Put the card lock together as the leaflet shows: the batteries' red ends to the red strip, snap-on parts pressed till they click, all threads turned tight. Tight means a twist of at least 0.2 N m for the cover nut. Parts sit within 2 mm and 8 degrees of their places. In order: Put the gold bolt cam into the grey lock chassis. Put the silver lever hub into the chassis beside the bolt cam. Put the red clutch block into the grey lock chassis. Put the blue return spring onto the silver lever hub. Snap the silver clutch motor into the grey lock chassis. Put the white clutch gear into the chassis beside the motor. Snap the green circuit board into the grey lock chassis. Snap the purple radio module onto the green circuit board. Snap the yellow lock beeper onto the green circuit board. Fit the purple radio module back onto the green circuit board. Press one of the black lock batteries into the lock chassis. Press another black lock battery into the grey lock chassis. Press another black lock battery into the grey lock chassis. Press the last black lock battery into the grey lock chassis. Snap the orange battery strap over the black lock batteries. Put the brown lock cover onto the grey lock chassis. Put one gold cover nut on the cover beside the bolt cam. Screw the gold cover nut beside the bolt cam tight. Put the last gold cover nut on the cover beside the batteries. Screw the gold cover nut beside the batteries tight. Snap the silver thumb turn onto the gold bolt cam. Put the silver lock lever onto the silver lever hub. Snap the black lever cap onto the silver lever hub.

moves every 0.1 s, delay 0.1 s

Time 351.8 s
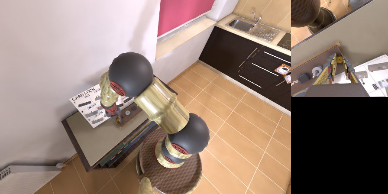C558 R448706331500600499404500473022e495549301

R501498499500556499500
R501498499500556499500
R501498499499556500500
R501498499499557500500
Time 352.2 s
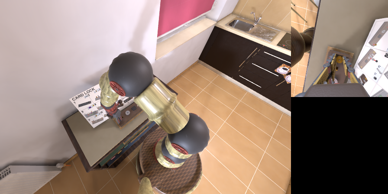C558 R448707331500600499412500548022e495549301

R501498499499557500500
R501498499500556499500
R501498499499556499500
R501498499499556500500
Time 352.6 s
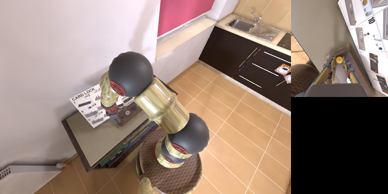C558 R448707331499600500482500598022e495548301

R501498499500556500500
R501498499500556500500
R501498499500556500500
R501498499500556500500
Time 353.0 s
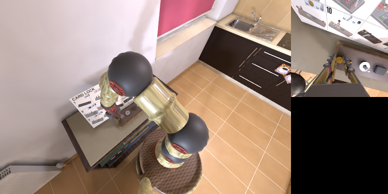C558 R448707331500600500557500582022e495548301

R501498499500556500500
R501498499500556500500
R501498499500556500500
R501498499500556500500
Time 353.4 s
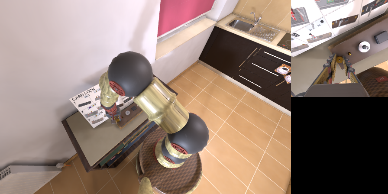C558 R448707331500600500598500518022e495548301

R501498499499556500500
R501498499499556500500
R501498499500556500500
R501498499500556499500
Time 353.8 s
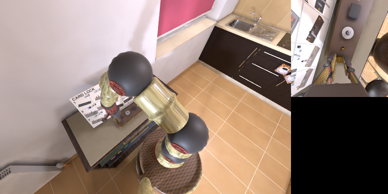C558 R448707331500600500583500444022e495548301

R501498499499556499500
R501498499499556500500
R501498499500556500500
R501498499500556500500
